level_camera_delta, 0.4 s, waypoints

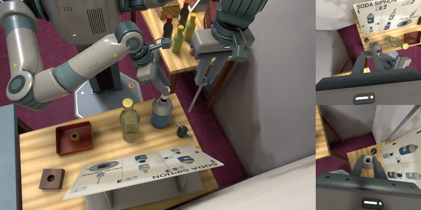R 80 633 428, 50 87 -6, -10 -1 -99, 33. L 169 462 348, 0 100 0, -98 0 -21, 25. Base. Camera 922, 7 87 49, 100 -8 0

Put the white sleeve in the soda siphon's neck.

R499517500500500500490 L500500500500500500490 B500500500
